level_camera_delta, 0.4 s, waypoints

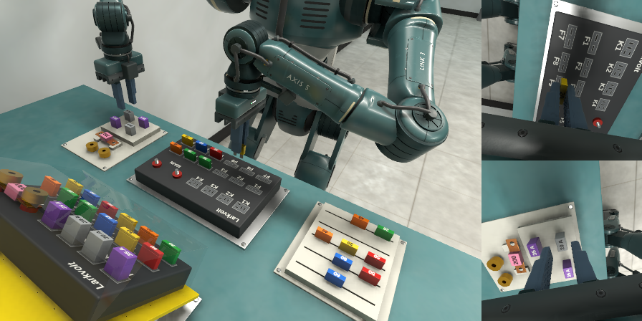R -279 392 732, 0 100 1, 53 0 85, 28. L 20 363 518, 0 100 0, -54 0 -84, 8. Base. Camera 1265, 4 61 79, 100 -7 0

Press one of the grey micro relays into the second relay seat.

R500500500 L487521511500500501492
